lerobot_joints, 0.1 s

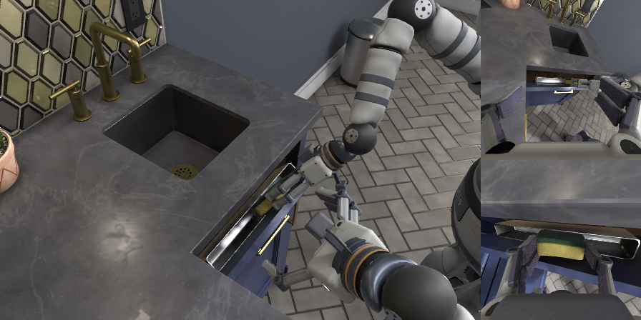R joints 140 0 46 113 57 44 -38, 456 24 830, 62 17 -77, -8 -96 -28, 78. L joints -25 85 -105 118 118 67 13, 382 299 1072, 61 -57 -55, -43 -82 37, 120. Torso joints 416. Camera 352 670 1593, 21 -67 -72, -95 -31 1
{"right_j1.pos": 139.6, "right_j2.pos": -0.2, "right_j3.pos": 45.6, "right_j4.pos": 112.7, "right_j5.pos": 57.1, "right_j6.pos": 44.2, "right_j7.pos": -37.6, "right_grip.pos": 65, "left_j1.pos": -25.0, "left_j2.pos": 85.3, "left_j3.pos": -105.0, "left_j4.pos": 118.1, "left_j5.pos": 118.1, "left_j6.pos": 67.0, "left_j7.pos": 12.9, "left_grip.pos": 100, "t1.pos": 416.2}

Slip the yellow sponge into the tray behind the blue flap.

{"right_j1.pos": 135.9, "right_j2.pos": -0.4, "right_j3.pos": 43.5, "right_j4.pos": 109.5, "right_j5.pos": 53.7, "right_j6.pos": 43.1, "right_j7.pos": -37.2, "right_grip.pos": 65, "left_j1.pos": -25.0, "left_j2.pos": 85.3, "left_j3.pos": -105.0, "left_j4.pos": 118.1, "left_j5.pos": 118.2, "left_j6.pos": 66.9, "left_j7.pos": 12.9, "left_grip.pos": 100, "t1.pos": 416.3}
